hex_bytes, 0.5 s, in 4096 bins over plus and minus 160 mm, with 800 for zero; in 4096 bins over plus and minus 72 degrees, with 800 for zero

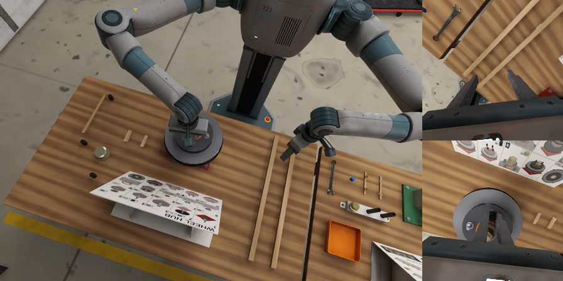R -31 882 371, 0 100 0, -99 0 13, 18. L 371 866 332, 0 100 0, -81 0 -59, 80. Base. Camera 1044, 6 92 39, 100 -6 0

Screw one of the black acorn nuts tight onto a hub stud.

80D7FB802803800E70FFB80080080080080080060A800800800
